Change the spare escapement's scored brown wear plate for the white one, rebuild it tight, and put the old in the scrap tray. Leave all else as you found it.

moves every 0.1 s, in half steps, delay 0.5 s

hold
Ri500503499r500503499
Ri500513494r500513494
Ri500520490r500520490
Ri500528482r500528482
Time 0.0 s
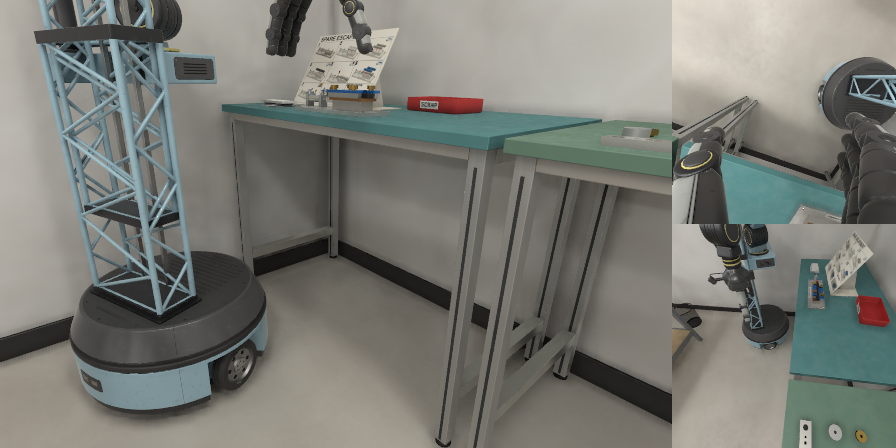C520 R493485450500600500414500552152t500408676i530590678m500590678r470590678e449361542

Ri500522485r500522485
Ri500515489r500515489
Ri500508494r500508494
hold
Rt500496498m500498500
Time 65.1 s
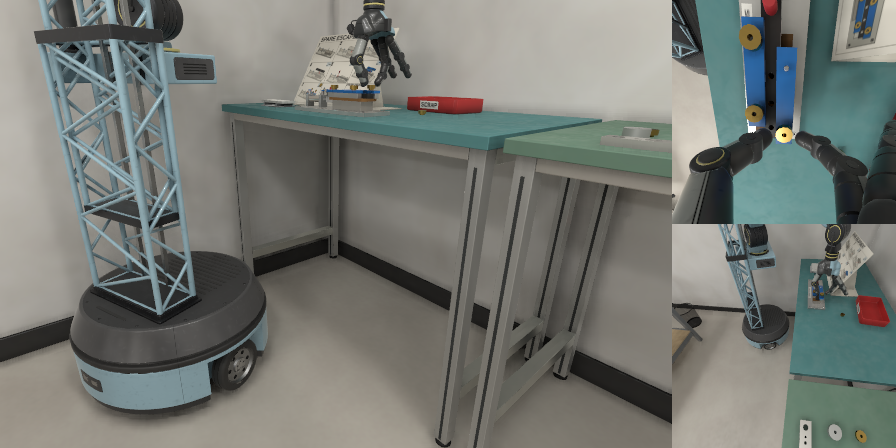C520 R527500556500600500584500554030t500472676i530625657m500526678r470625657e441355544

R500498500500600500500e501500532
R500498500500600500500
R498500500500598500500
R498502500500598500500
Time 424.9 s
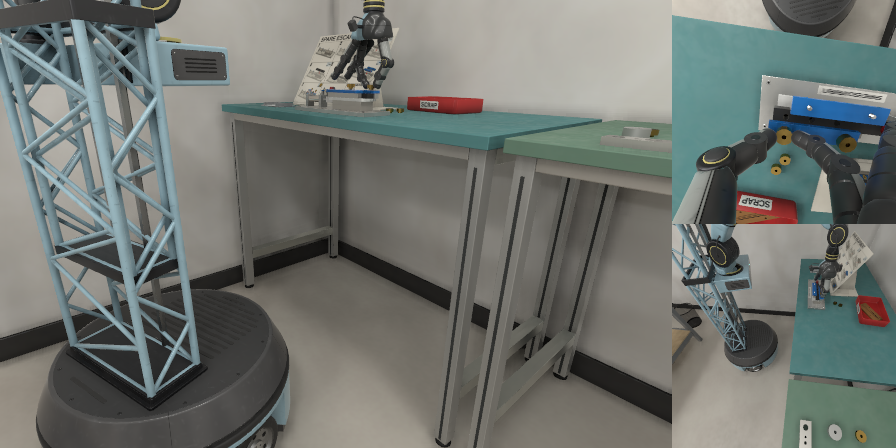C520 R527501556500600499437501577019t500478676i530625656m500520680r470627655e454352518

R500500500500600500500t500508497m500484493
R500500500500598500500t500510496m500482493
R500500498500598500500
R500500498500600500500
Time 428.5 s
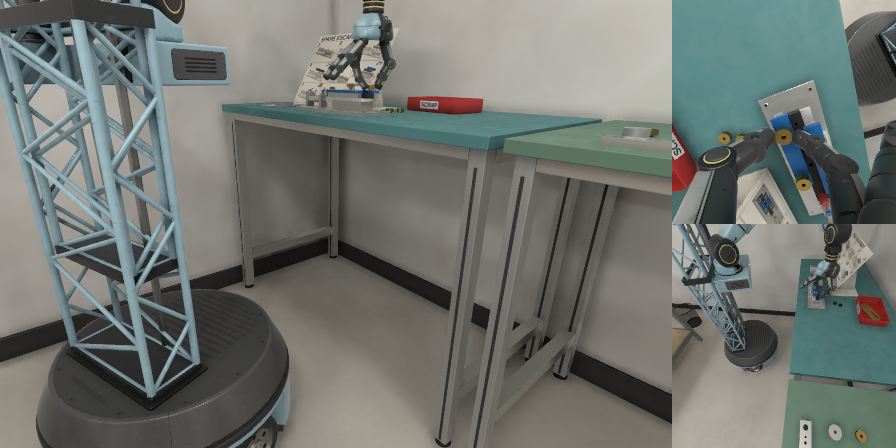C520 R527501557500600500404500472022t500476678i530626656m500521681r470627655e424383577

R500498500500404500500t500500499m500501499r500499501
R500498500500404500500
R500498500500402500500
R500498500500402500500t500501499
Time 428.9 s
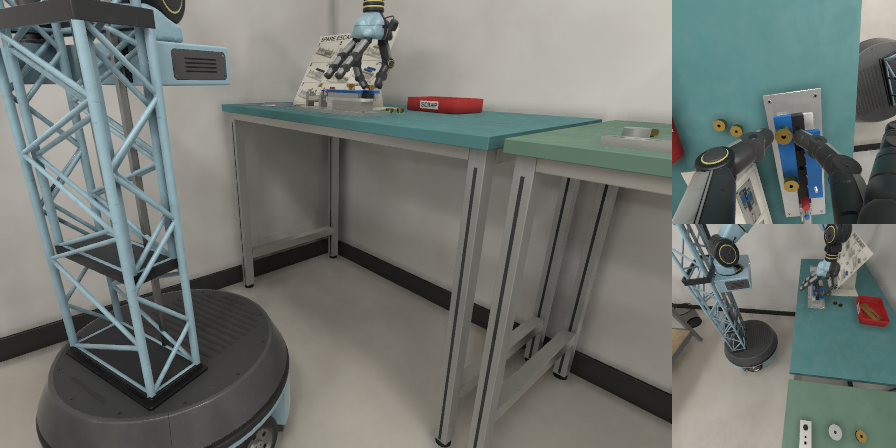C520 R527501557501600500416500446028t500473677i530626656m500524680r470626655e425380574

R500500500500404500500e520468457
R500500500500404500500
R500500500500402500500
R500498500500400500500
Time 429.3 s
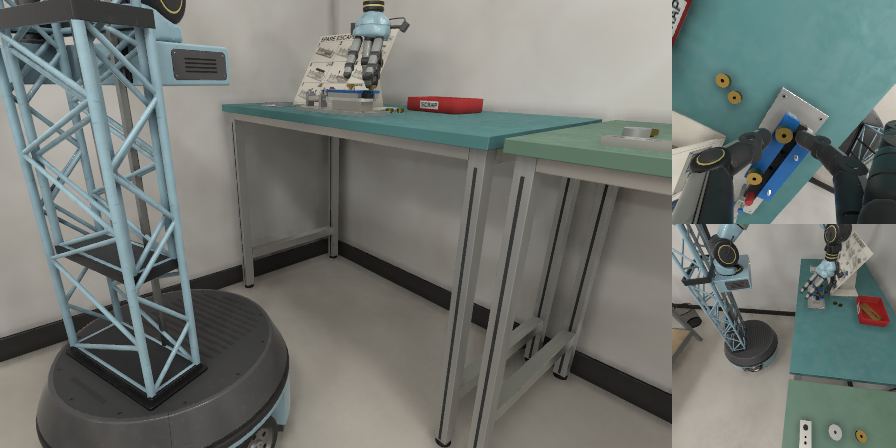C520 R527500557500600500480500402032t500472676i530625657m500526679r470625656e429369562

R500498500500400500500
R500498500500400500500
R500500500500400500500e522482459
R500500500500398500500
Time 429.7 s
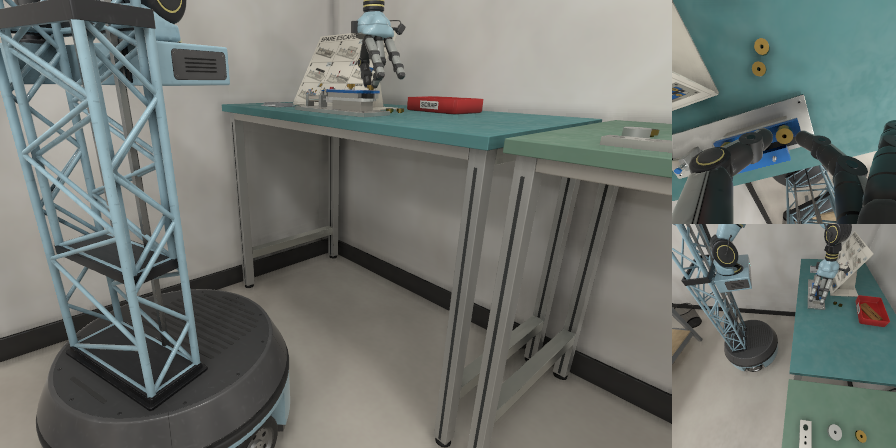C520 R527500557500600500549500413031t500472676i530625657m500526679r470625656e434362553

R500500500500398500500
R500498498500398502500
R500498498500400502500
R500498500500400500500e517490467
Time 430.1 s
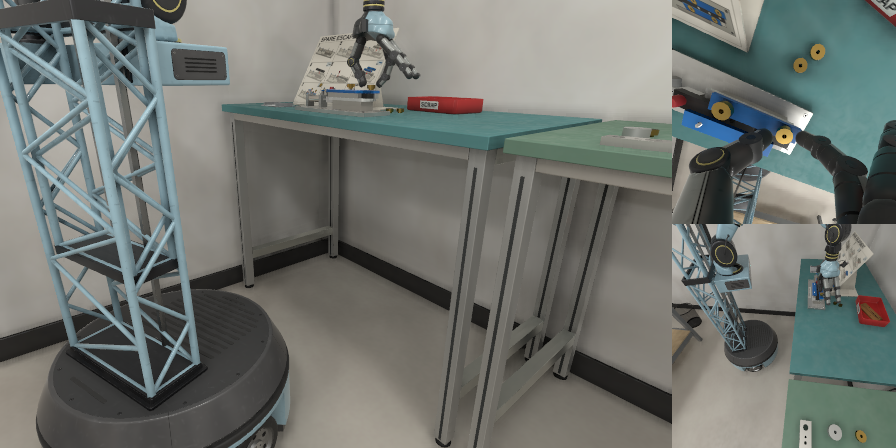C520 R527500557500600500591500460031t500472676i530625657m500526679r470625656e438358545

R500500500500402500500
R498500500500402500500
R500500500500402500500
R500500500500402500500
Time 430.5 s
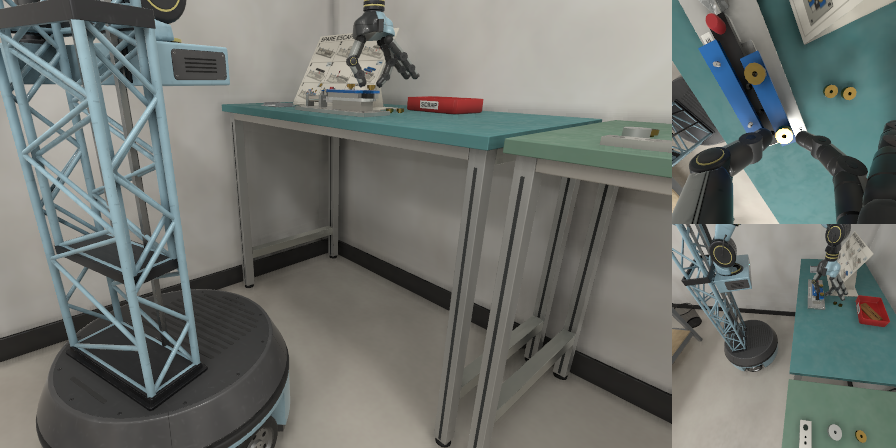C520 R527500556500600500595500533031t500472676i530625657m500526679r470625656e443355537

R500500500500404500500
R500500500500404502500
R500500500500404502500e515498475
R500502500500404500500
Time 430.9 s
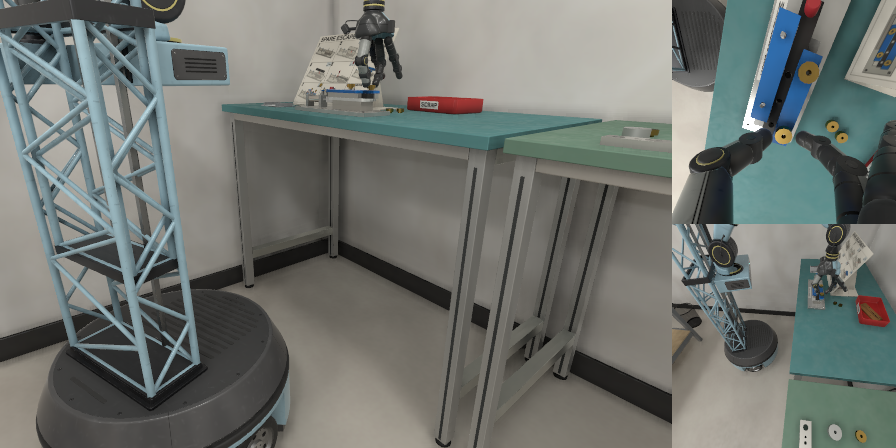C520 R527500557500600500541500591031t500472676i530625657m500526679r470625656e447353528

R500506500500404500500
R500506498500424500500
R500504500502462500500
R500502502502490500500
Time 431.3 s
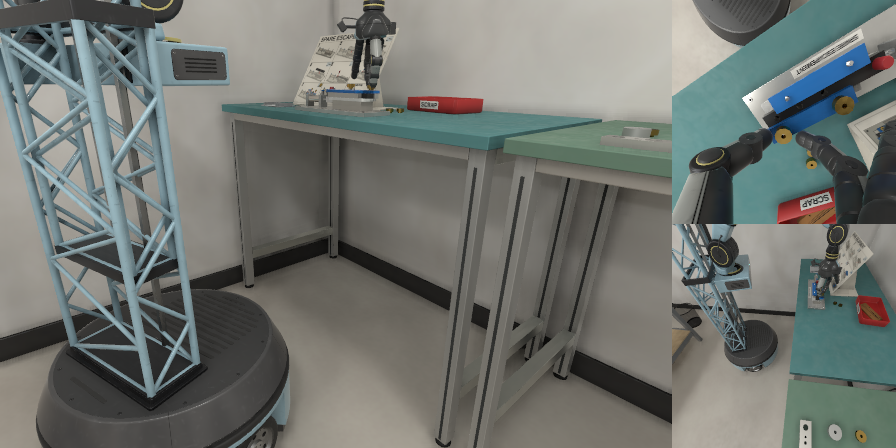C520 R527500557499600499481501598031t500472676i530625657m500526679r470625656e451352522

R500500500500500500500
hold
hold
Rt500507500i500502498m500490499r500501499
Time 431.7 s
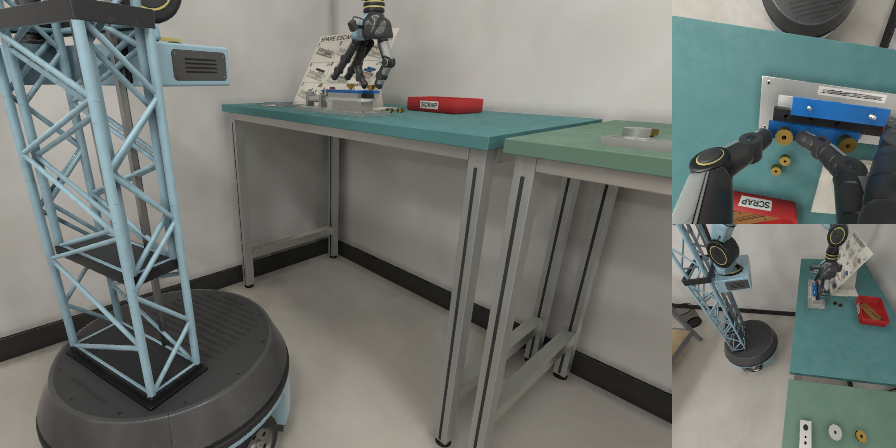C520 R527501556500600499428500569031t500472676i530625657m500526679r470625656e454352517

hold
hold
Rt500505500i500501499m500494499
Rt500508500m500490499
Rt500510499m500487498
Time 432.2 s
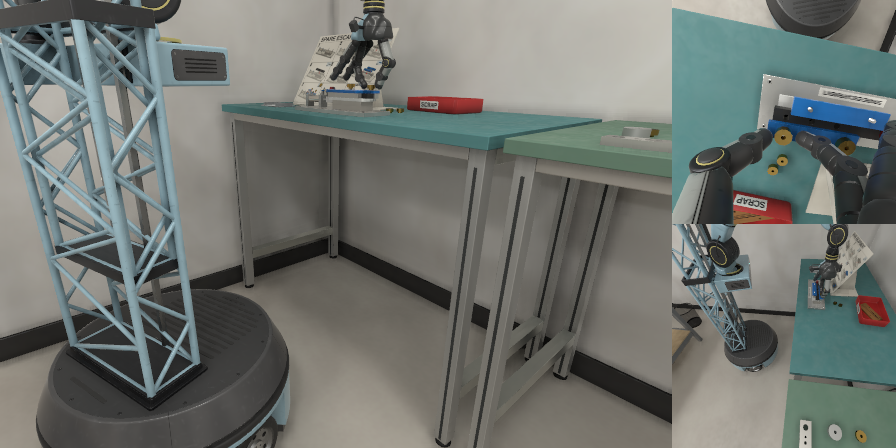C520 R527501557500600499428500569030t500472676i530625657m500526679r470625656e455352517

Rt500512498m500484497
Rt500514496m500481494
Rt500515494m500481493
hold
hold
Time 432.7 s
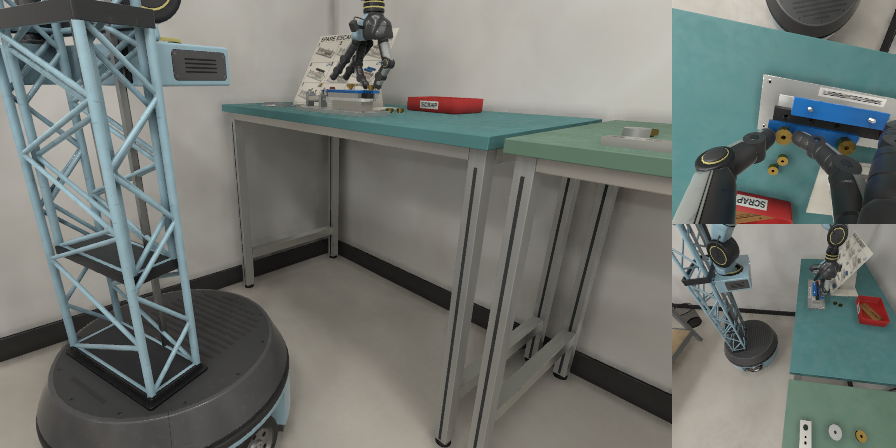C520 R527501556500600499428500569020t500477677i530625657m500520679r470626656e454352517

R498502502500540500500
R498502502500580500500
R498502502500600500500
R498502500500602500500
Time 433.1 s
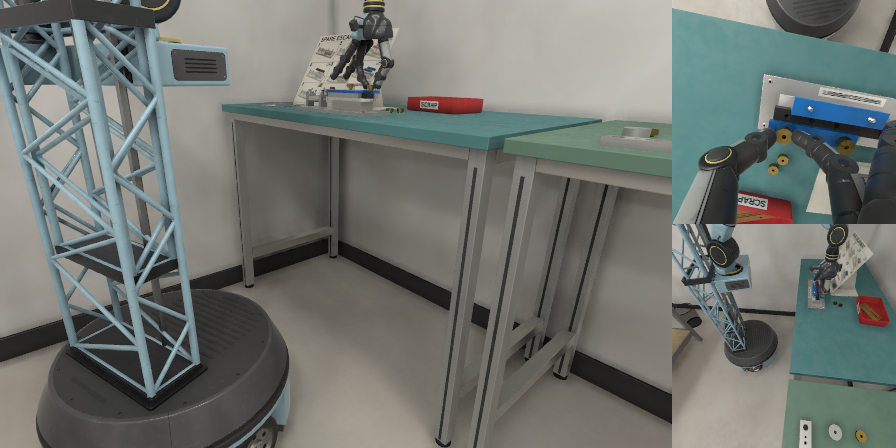C520 R527501556500600499428500569018t500478677i530625657m500520680r470626656e454352517

R498502500500602500500e481506537
R498502502500600500500
R498502502500598500500
R498504500500600500500
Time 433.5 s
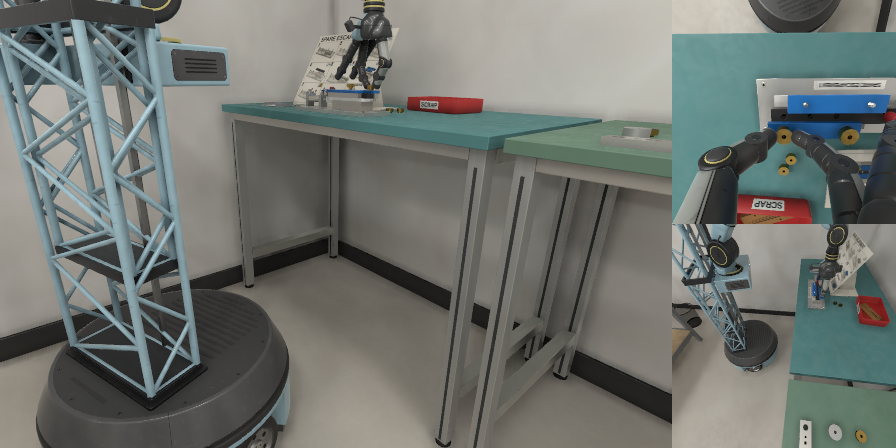C520 R527501556500600500449500586018t500478677i530625657m500520680r470626655e453352519

R500504500500600500500
R500502502500600500500
R500502502500600500500e478512541
R498502502500600500500
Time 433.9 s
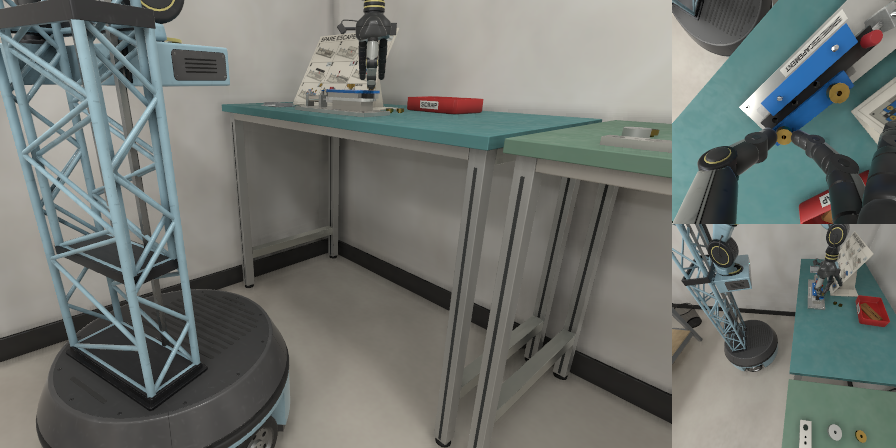C520 R527501556500600500528500596018t500479677i530625657m500520680r470626655e448353527

R498504502500600500500
R500504500500600500500
R500502500500598500500e478518545
R500502500500598500500
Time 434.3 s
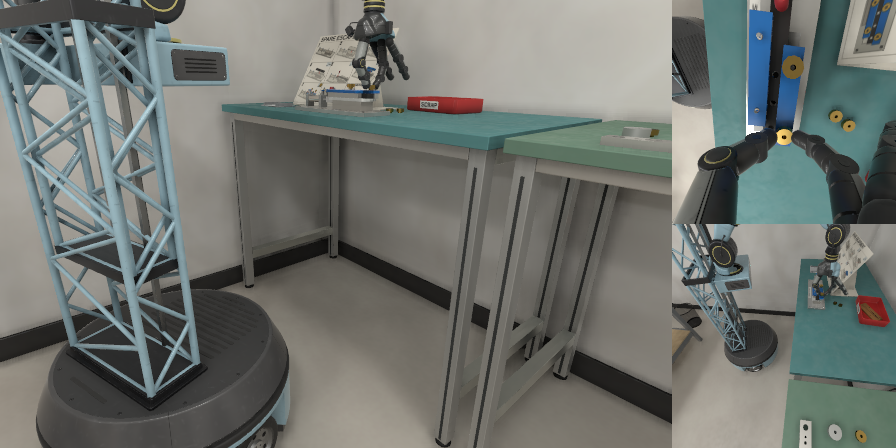C520 R527501556500600500585500553018t500479677i530625657m500520680r470626655e444355535

R500504500500600500500
R500504500500600500500
R500504500500600500500
R500504500500600500500e474532553
